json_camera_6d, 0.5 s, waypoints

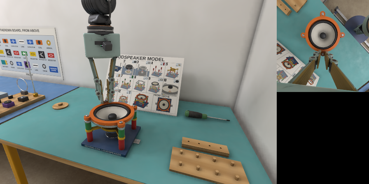R -134 19 610, -1 93 36, -95 10 -31, 18. Camera 375, 2 -93 -36
{"arm": {"position": [-0.134, 0.019, 0.610], "rotation": [0.326, 0.342, -0.882, -0.945, 0.103, -0.309], "gripper": 0.018}}

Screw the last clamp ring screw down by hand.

{"arm": {"position": [-0.134, 0.018, 0.610], "rotation": [0.916, 0.158, -0.369, -0.401, 0.323, -0.857], "gripper": 0.018}}
